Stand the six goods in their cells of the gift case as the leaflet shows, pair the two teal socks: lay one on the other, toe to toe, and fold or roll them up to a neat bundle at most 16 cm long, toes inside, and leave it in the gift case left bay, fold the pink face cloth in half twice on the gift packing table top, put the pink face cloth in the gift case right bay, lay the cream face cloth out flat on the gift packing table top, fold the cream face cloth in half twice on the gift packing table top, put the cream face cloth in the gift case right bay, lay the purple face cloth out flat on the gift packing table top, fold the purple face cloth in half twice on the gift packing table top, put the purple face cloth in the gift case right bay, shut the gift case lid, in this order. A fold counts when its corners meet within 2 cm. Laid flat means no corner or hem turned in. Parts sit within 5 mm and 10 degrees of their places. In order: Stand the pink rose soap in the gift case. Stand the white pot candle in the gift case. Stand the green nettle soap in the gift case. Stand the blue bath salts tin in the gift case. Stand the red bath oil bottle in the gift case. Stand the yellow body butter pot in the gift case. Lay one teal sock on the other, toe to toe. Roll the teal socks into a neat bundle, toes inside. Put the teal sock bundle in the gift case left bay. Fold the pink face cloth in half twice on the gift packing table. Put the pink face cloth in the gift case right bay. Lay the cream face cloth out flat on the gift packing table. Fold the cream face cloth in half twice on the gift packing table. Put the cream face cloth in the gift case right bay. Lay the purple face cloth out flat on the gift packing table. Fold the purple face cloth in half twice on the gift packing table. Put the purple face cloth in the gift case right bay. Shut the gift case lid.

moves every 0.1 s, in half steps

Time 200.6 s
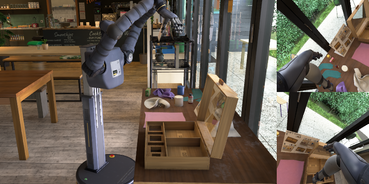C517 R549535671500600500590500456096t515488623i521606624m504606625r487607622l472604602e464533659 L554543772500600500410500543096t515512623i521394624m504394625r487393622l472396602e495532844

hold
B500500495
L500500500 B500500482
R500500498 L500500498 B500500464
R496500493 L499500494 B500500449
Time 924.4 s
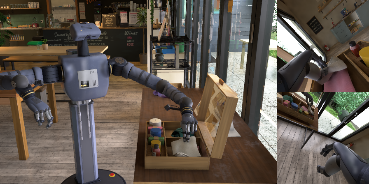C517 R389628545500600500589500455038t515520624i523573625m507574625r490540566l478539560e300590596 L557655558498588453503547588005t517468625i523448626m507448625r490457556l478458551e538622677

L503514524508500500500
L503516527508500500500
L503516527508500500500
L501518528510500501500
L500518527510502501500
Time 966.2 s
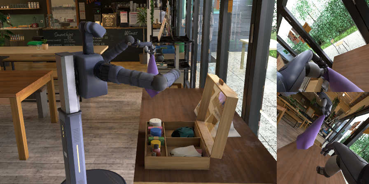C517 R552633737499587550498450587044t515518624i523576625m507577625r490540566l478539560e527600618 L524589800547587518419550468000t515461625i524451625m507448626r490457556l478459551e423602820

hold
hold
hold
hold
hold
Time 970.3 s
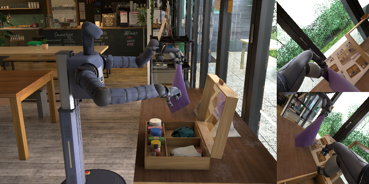C517 R550633637530587540552450569044t515518624i523576625m507577625r490540566l478539560e457600559 L567589704548587485417550525000t515461625i524452625m507449626r490457556l478459551e499602782

hold
hold
hold
hold
hold
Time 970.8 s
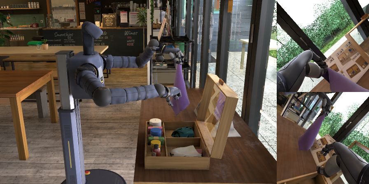C517 R550633637530587540552450569044t515518624i523576625m507577625r490540566l478539560e457600559 L567589704548587485417550525000t515461625i524452625m507449626r490457556l478459551e499602782

hold
hold
hold
hold
hold
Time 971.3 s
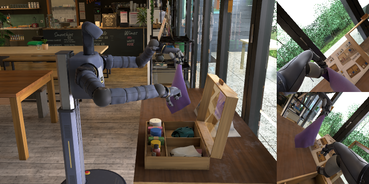C517 R550633637530587540552450569044t515518624i523576625m507577625r490540566l478539560e457600559 L567589704548587485417550525000t515461625i524452625m507449626r490457556l478459551e499602782

hold
hold
hold
hold
hold
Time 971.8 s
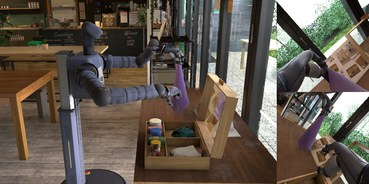C517 R550633637530587540552450569044t515518624i523576625m507577625r490540566l478539560e457600559 L567589704548587485417550525000t515461625i524452625m507449626r490457556l478459551e499602782

hold
hold
hold
hold
hold
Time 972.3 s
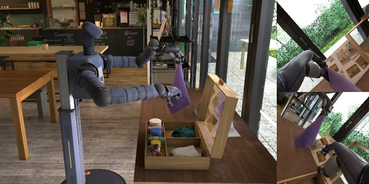C517 R550633637530587540552450569044t515518624i523576625m507577625r490540566l478539560e457600559 L567589704548587485417550525000t515461625i524452625m507449626r490457556l478459551e499602782

hold
hold
hold
hold
hold
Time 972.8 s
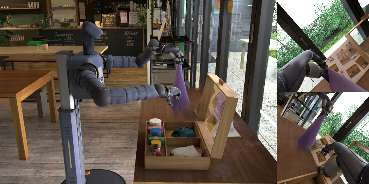C517 R550633637530587540552450569044t515518624i523576625m507577625r490540566l478539560e457600559 L567589704548587485417550525000t515461625i524452625m507449626r490457556l478459551e499602782

hold
hold
hold
hold
hold
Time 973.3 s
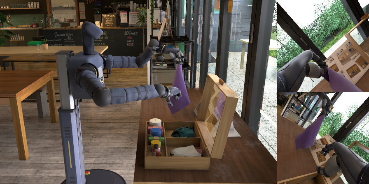C517 R550633637530587540552450569044t515518624i523576625m507577625r490540566l478539560e457600559 L567589704548587485417550525000t515461625i524452625m507449626r490457556l478459551e499602782

hold
hold
hold
hold
hold
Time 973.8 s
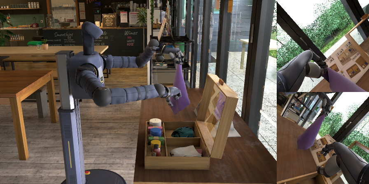C517 R550633637530587540552450569044t515518624i523576625m507577625r490540566l478539560e457600559 L567589704548587485417550525000t515461625i524452625m507449626r490457556l478459551e499602782

hold
hold
hold
hold
hold
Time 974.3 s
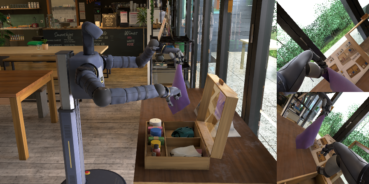C517 R550633637530587540552450569044t515518624i523576625m507577625r490540566l478539560e457600559 L567589704548587485417550525000t515461625i524452625m507449626r490457556l478459551e499602782

hold
hold
hold
hold
hold
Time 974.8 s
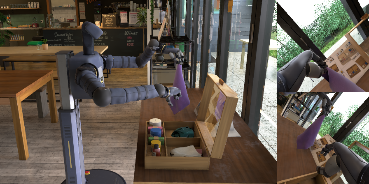C517 R550633637530587540552450569044t515518624i523576625m507577625r490540566l478539560e457600559 L567589704548587485417550525000t515461625i524452625m507449626r490457556l478459551e499602782

hold
hold
hold
hold
hold
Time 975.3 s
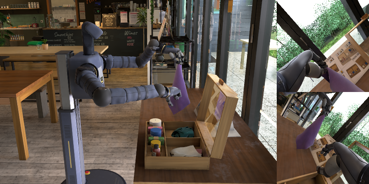C517 R550633637530587540552450569044t515518624i523576625m507577625r490540566l478539560e457600559 L567589704548587485417550525000t515461625i524452625m507449626r490457556l478459551e499602782

hold
hold
hold
hold
hold
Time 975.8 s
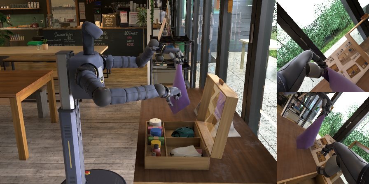C517 R550633637530587540552450569044t515518624i523576625m507577625r490540566l478539560e457600559 L567589704548587485417550525000t515461625i524452625m507449626r490457556l478459551e499602782

hold
hold
hold
hold
hold
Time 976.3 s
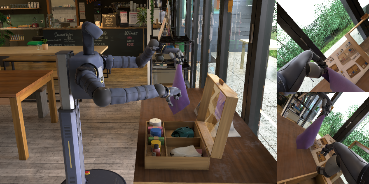C517 R550633637530587540552450569044t515518624i523576625m507577625r490540566l478539560e457600559 L567589704548587485417550525000t515461625i524452625m507449626r490457556l478459551e499602782

hold
hold
R495500497 L501500494500496500500
R487500493 L503500484500490500500
R480502487500502502500 L504500472500484502500
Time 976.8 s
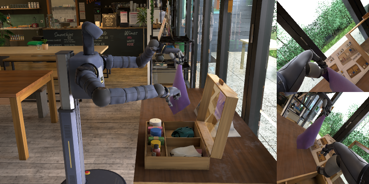C517 R549633636530587540552450569044t515518624i523576625m507577625r490540566l478539560e456600558 L568590703548587487416550522000t515461625i524452625m507449626r490457556l478459551e500602780

R473502484498502502500 L506500464499478504500
R468502478498502502500 L510502457499472504500
R464502478498504502500 L513502452501468504500
R462502477498504502500 L512502447501466504500
R461502475498502502500 L510504447499466504500
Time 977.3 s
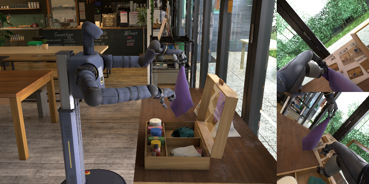C517 R540634631530588537555452568044t515518624i523576625m507577625r490540566l478539560e446598554 L570590691546589499411546499000t515461625i524451625m507448626r490457556l478459551e506597761

R461504475497502503500 L512504447500468502500
R460502477497504503500 L513502450502468502500
R460502477e474494496 L511502449501466504500e501466406
R461504475498502502500e455490492 L512502447499466504500e492456406
R461502475498504502500 L512502447499468504500e486450407
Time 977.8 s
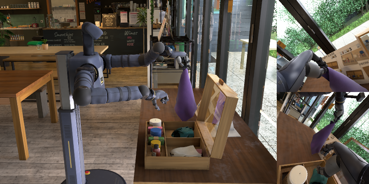C517 R529635624529589534558455568044t515518624i523576625m507577625r490540566l478539560e434596552 L574591678541590513414543471000t515461625i524451625m507448626r490457556l478459551e507589736

R462502477497504503500 L511502449499468504500e477452403
R467504480 L509502459500472502500e473458410
R473504484500502502500 L509502467500478502500e468464421
R482502490 L507500477500484502500e470474440
R489500495498500502500 L503500486500490500500e479484458
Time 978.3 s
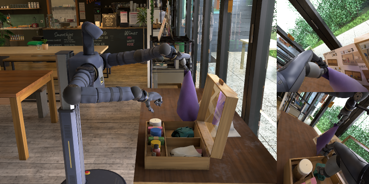C517 R521636618529590532560457567044t515518624i523576625m507577625r490540566l478539560e424594551 L576592667534591522422540452000t515461625i524451625m507448626r490457556l478459551e500578713

hold
L502500500
hold
R500500500
hold
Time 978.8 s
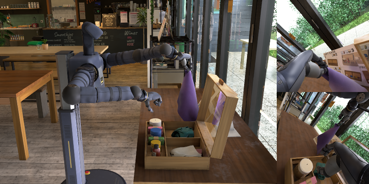C517 R521636618528591531560458568044t515518624i523576625m507577625r490540566l478539560e424594551 L576592667534591522423541451000t515461625i524451625m507448626r490457556l478459551e498577711

R498500500
R498500500
L498500500
hold
hold
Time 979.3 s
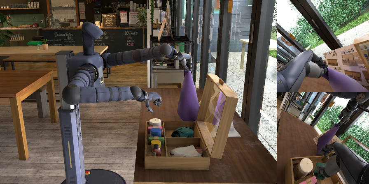C517 R521636618528591531560458568044t515518624i523576625m507577625r490540566l478539560e424594551 L576592666534591522423541451000t515461625i524451625m507448626r490457556l478459551e498577711

L500498500
hold
hold
hold
hold
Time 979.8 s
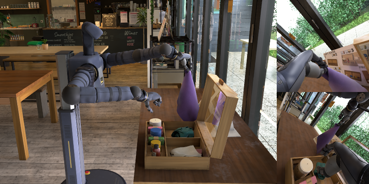C517 R521636618528591531561458568044t515518624i523576625m507577625r490540566l478539560e424594551 L576592666534591522423541451000t515461625i524451625m507448626r490457556l478459551e498577710

hold
hold
hold
hold
hold
